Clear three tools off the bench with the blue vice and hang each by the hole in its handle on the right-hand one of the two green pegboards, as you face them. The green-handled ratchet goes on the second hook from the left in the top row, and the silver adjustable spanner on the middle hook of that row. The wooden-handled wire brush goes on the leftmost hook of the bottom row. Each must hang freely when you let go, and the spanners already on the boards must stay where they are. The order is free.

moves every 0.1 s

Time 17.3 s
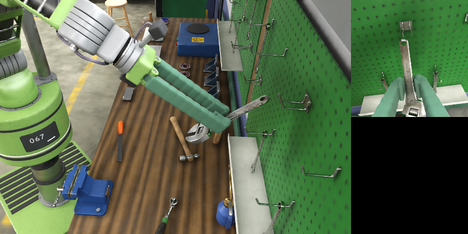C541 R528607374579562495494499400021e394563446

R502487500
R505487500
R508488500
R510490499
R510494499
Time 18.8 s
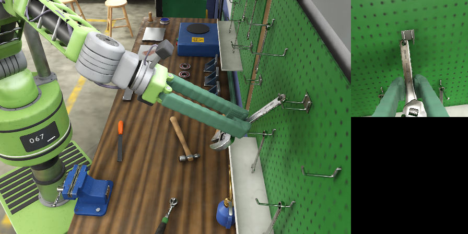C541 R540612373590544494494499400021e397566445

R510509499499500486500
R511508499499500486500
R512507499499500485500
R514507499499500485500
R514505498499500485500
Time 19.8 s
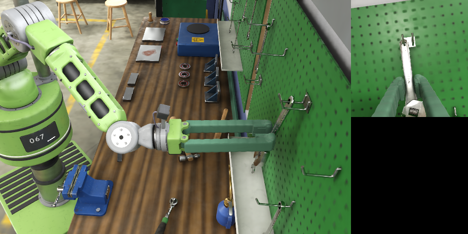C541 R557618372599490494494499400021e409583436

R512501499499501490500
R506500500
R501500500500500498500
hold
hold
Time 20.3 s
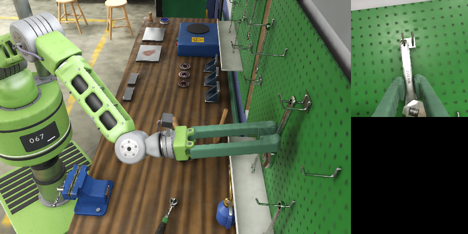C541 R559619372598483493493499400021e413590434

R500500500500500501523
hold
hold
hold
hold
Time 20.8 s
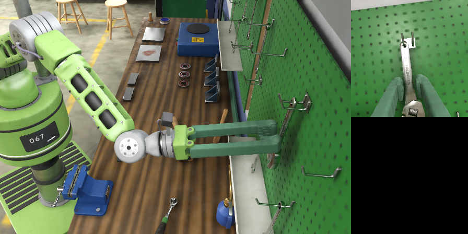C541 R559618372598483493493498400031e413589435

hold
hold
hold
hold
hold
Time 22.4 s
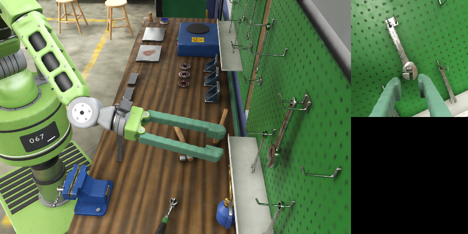C541 R528632378597520485480527406038e393562446

R477527511515501513500
R479528512515502512500
R481529512514503512500
R483529512514503512500
R484529513514504513500
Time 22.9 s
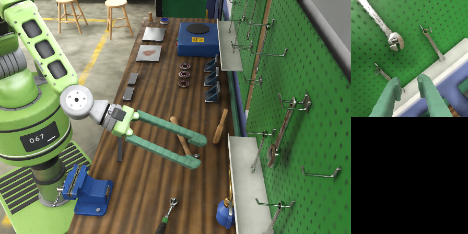C541 R517648385589544489467546418038e388557450

R485530513514505513500
R486531513513506512500
R487532514512507512500
R488533514512508512500
R489533515512509512500
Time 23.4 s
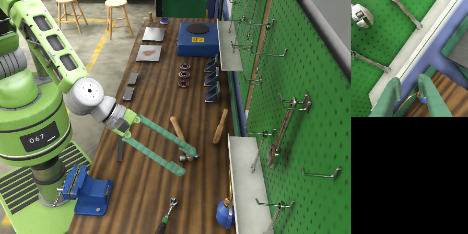C541 R510666392576565491446555436038e389556453

R490535515512510512500
R490535515511511512500
R490536516510511512500
R490537516509512511500
R491539517509513511500
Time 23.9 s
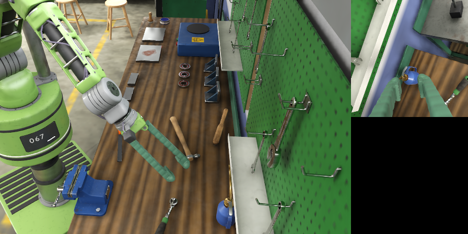C541 R504686401558581491423551461038e395559455

R492539517509513511500
R493540516508514510500
R494541516507515510500
R494542516507515510500
R494543515506515510500
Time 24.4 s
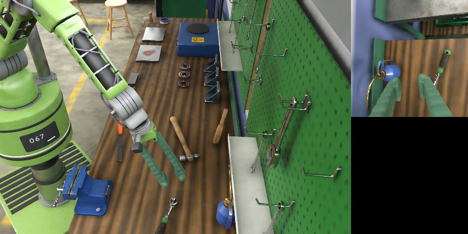C541 R501709410539592490408538491038e407567456

R494544515506515510500
R495544514505515510500
R495545512504515511500
R496546510503514511500
R497547508502514511500
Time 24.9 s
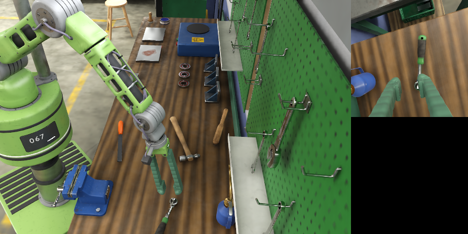C541 R498734417516598490404518519038e422583456

R497545507502513512500
R498542505501511511500
R498536502501509509500
R498527501501506507500
R499515500501503503500
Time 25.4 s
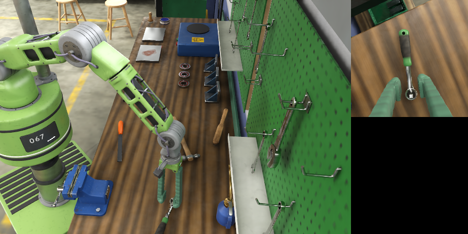C541 R497754419496600492407499536038e435606455

hold
R500499500
hold
R501502500
R500509499
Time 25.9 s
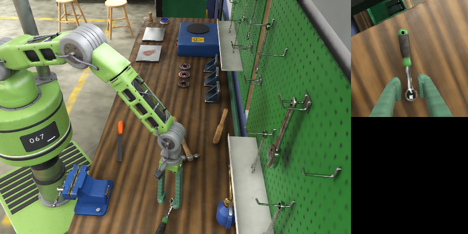C541 R497755418497600492407500536038e435607454

R500516498500501500500
R499522497
R499524498
R499521499
R500517499
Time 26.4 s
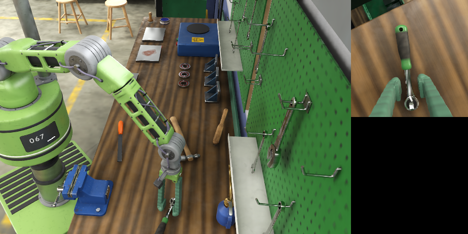C541 R497766418496600492407499537038e437616453

R500512499
R500508499
R500504500
R500502500
hold
R500502500500501500490
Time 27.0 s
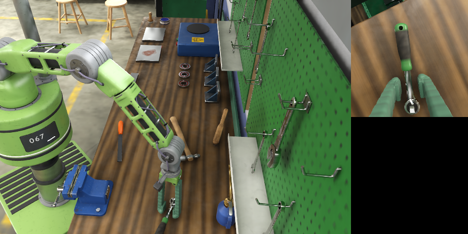C541 R497769417497600492407500537038e438618452

R500502500500501500490
R500502500500500500490
hold
R499502500500500500466
hold
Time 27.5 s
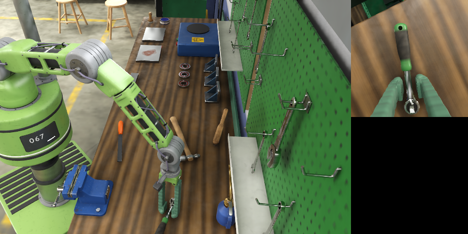C541 R497769417497600492407500537028e438618452

hold
hold
hold
hold
hold
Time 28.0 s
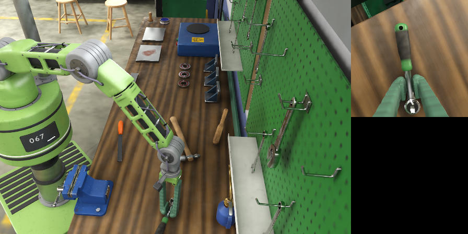C541 R497769417497600492407500537014e438618452

hold
hold
hold
hold
hold
R500491500498497500500
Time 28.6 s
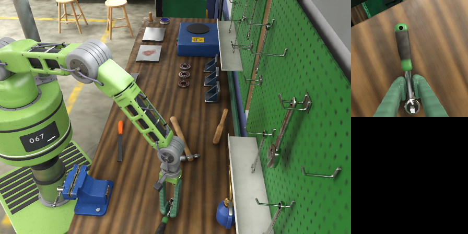C541 R497769417497600492407500537014e438618452

R499478500497493499500
R499464500497490498500
R497455499498488499500
R496450498498485499500
R496449499498483499500
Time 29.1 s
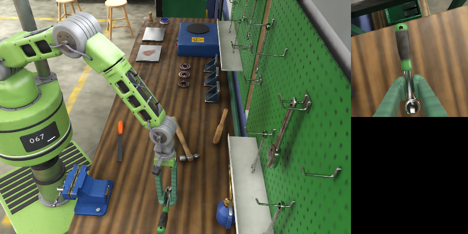C541 R496747417504599486401506514014e432598455

R495449499498483500500
R494450498498483500500
R494452497498482500500
R494452498498482500500
R495453498498482500500
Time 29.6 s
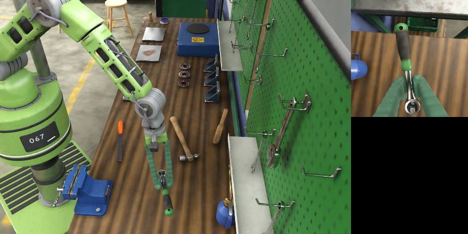C541 R492719416511598484403508479014e419577460

R495454498497482500500
R495455498497483500500
R496455497497483499500
R497455497497483499500
R497456497497483500500
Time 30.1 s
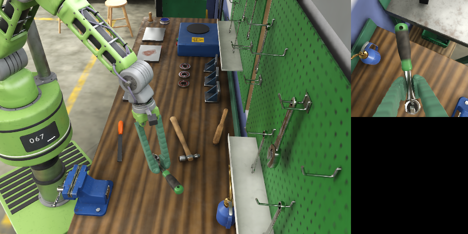C541 R490694414519597483415507447014e405561464

R497456497497482500500
R498456497496482499500
R499456497496483498500
R500456497496483498500
R501457497496483499500
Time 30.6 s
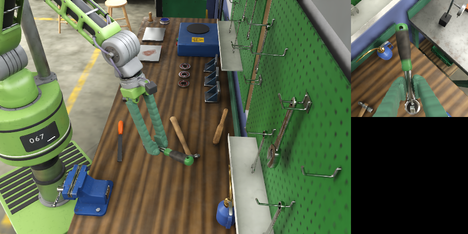C541 R489670413527595484438504421014e392552469

R502457497496483499500
R503458497496483498500
R504457497495483498500
R505458497495483498500
R507458497495483498500
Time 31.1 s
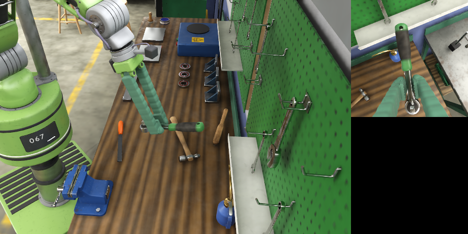C541 R492646411535593486468498405014e383547472

R509458497495483498500
R510458497496483497500
R512459496496482497500
R515459496496482497500
R519460497496483497500
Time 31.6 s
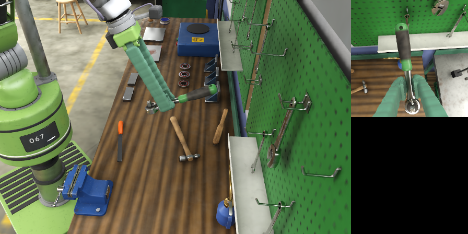C541 R498623409543590492501491400014e382547470

R522461497496483496500
R525464496496484496500
R527467496497486497500
R526475498498489497500
R523483499499492497500
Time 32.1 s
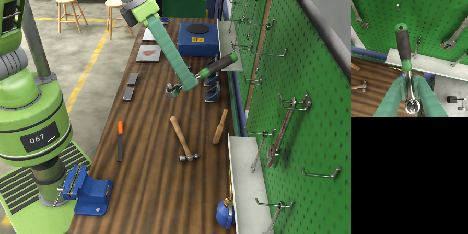C541 R512606408548588499527485405014e394555462

R512490499499496498500
hold
R500499500
hold
R500499500
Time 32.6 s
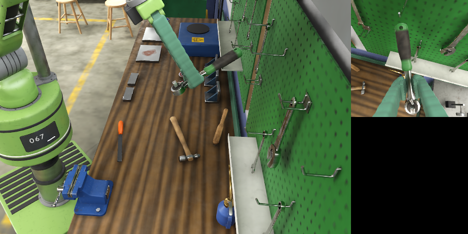C541 R514605408549587500528484406014e396557460

R501495501
R502490503
R503488504
R505488504
R507488504
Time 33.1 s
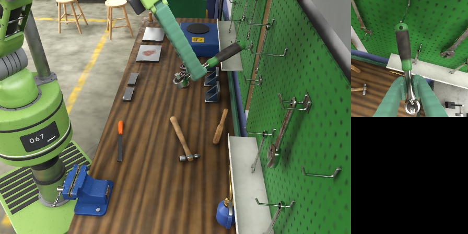C541 R516599409549587499528484405014e399559460

R509489504
R511495504500500500500
R511500504
R508504502
R504505500
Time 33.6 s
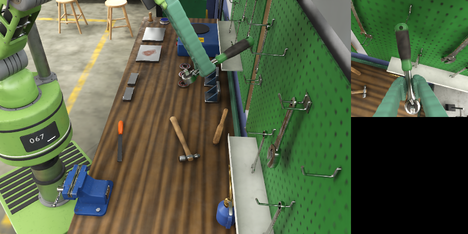C541 R521599411548588499528484405014e405565458

R502505500
R503505500
R504506500500500498500
R505509500500500497500
R504509499499500496500
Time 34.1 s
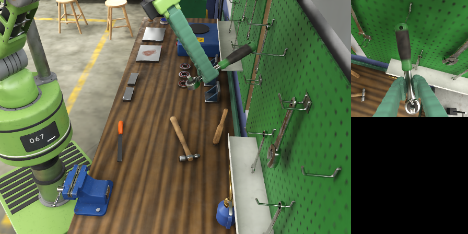C541 R523603411551586500528483406014e404563459

R504508499499500495500
R505509500499500495500
R505509498499499495500
R507506492496494494500
R507504488493491493500
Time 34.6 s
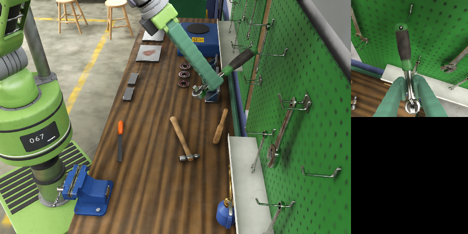C541 R527608408560580499532475408014e398558461

R505506498498498493500
R501508511506508493500
R499508518509513493500
R500507516508512494500
R503505502501502495500
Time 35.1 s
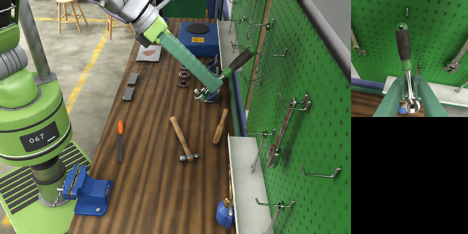C541 R528612413571571497515480403014e389550467

R506502489493492496500
R508500482489488496500
R508499485489489496500
R504501498498498495500
R500506511507508495500
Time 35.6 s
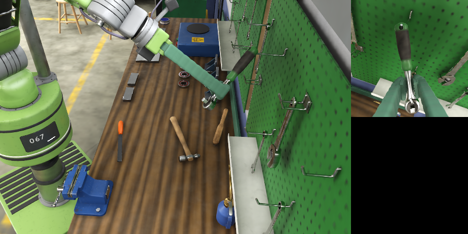C541 R532614408577564498524469408014e390552464

R499507517511512495500
R500506516511510496500
R504504502502501496500
R506501489492492497500
R508499483487489498500
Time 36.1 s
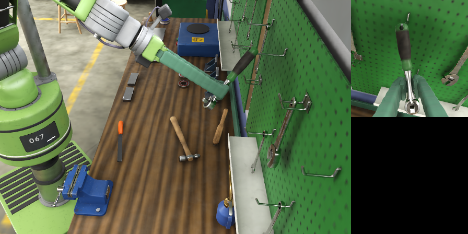C541 R533615410582557498519469407014e387550466

R509499485488492497500
R506503498497500496500
R503507510507508495500
R503509517512510495500
R504509517512508496500
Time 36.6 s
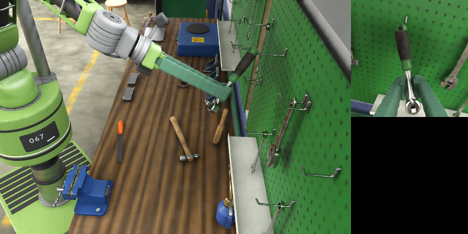C541 R534617411587548495510472405014e386550467

R507506505503501497500
R509502492492494497500
R511500484487491498500
R511499485487493498500
R509504498497500496500
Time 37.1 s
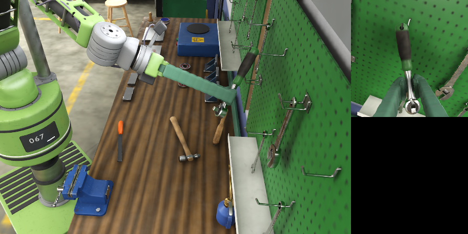C541 R538617407591542497517458411014e389552463

R507509511509506494500
R508512518515507494500
R510512520516507494500
R512511520516506493500
R513509519515505492500
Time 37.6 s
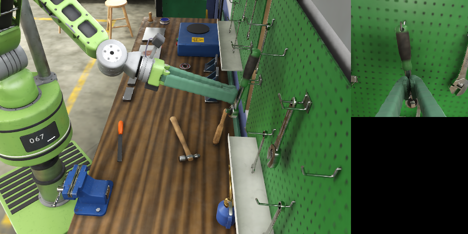C541 R542622415596529495500482402000e391552465

R513508516513504490500
R514507512511503489500
R509504506506502493500
hold
hold
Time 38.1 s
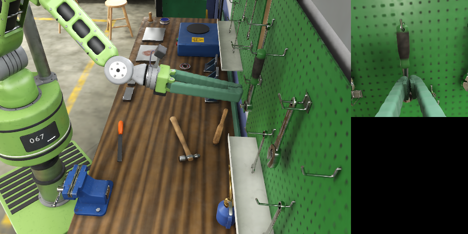C541 R546624420598518493494494400000e396555465

hold
R501501499
hold
hold
hold
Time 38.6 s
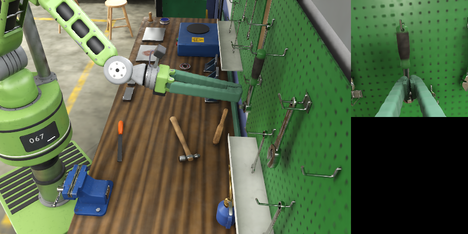C541 R546624419598518493494494400000e396555465

R489501502
R476502504499499501500
R466505509498498502500
R463512515497497504540
R465521522497495506540
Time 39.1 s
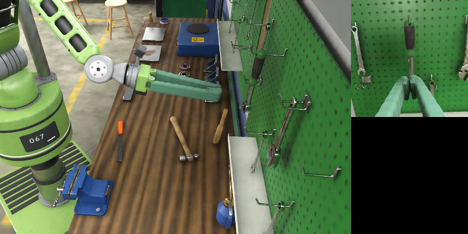C541 R531628425597522496498491400000e388550468

R469527529497493507540
R476532535497492509540
R484536538497490510540
R490538540497489510500
R494539539497489510500
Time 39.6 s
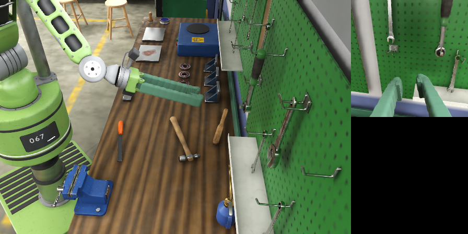C541 R520647444592537509516485402036e385548471

R497538540497489510500
R499537540497489510500
R502537540496489510500
R503537539496489510500
R505537540496488509500
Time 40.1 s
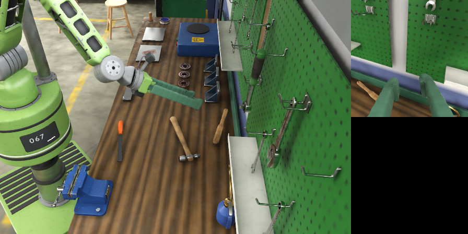C541 R521668467581554524538483409046e393551473

R506537539495488508500
R506537539494489508500
R507535539494489508500
R508535539494488507500
R509536538494488506500
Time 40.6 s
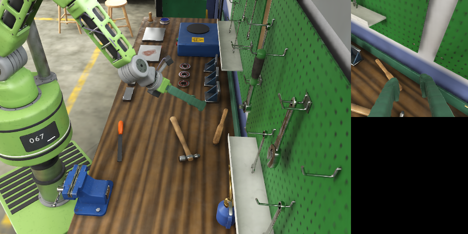C541 R525688488565568533560480422046e407559477

R509536538493489506500
R510536538493489505500
R511536538493490504500
R512536537493490504500
R513535537492490503500
